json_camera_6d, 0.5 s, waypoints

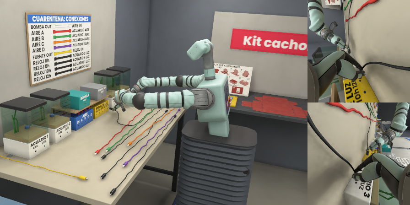R -214 -5 2109, -70 62 36, -24 27 -93, 0, tips 12 32 105, 14 47 106, 5 37 56. L -272 48 1945, -66 59 47, -41 25 -88, 0, tips 12 -32 104, 14 -47 105, 5 -37 56. Base. Camera 1501, 7 -95 -30
{"right": {"position": [-0.214, -0.005, 2.109], "rotation": [0.675, 0.736, 0.040, -0.242, 0.273, -0.931], "gripper": 0.000, "thumb": [0.012, 0.032, 0.105], "index": [0.014, 0.047, 0.106], "middle": [0.005, 0.037, 0.056]}, "left": {"position": [-0.272, 0.048, 1.945], "rotation": [0.635, 0.768, -0.077, -0.408, 0.250, -0.878], "gripper": 0.000, "thumb": [0.012, -0.032, 0.104], "index": [0.014, -0.047, 0.105], "middle": [0.005, -0.037, 0.056]}, "base": [0.000, 0.000, 0.000]}

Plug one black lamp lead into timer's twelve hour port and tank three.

{"right": {"position": [-0.226, -0.007, 2.113], "rotation": [0.674, 0.738, 0.040, -0.244, 0.273, -0.931], "gripper": 0.000, "thumb": [0.013, 0.038, 0.103], "index": [0.015, 0.041, 0.104], "middle": [0.005, 0.037, 0.055]}, "left": {"position": [-0.284, 0.048, 1.948], "rotation": [0.640, 0.765, -0.072, -0.401, 0.252, -0.881], "gripper": 0.000, "thumb": [0.013, -0.036, 0.103], "index": [0.015, -0.043, 0.104], "middle": [0.005, -0.037, 0.056]}, "base": [0.000, 0.000, 0.000]}
